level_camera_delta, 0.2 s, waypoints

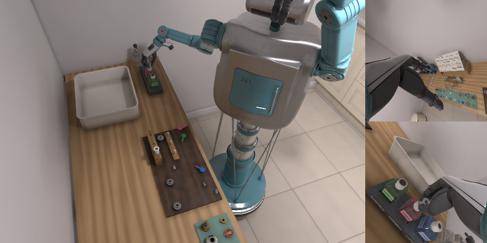R -206 999 1357, -10 99 2, -87 -8 -49, 10, tips 15 33 124, 24 55 125, 6 61 125. L 214 266 556, -9 98 -16, 46 19 87, 96, tips 15 12 123, 21 -106 124, 4 -106 125. Base. Camera 1133, 0 75 66, 100 0 0

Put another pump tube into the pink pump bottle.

R499502500500500500490t500510497i499495499m500494498
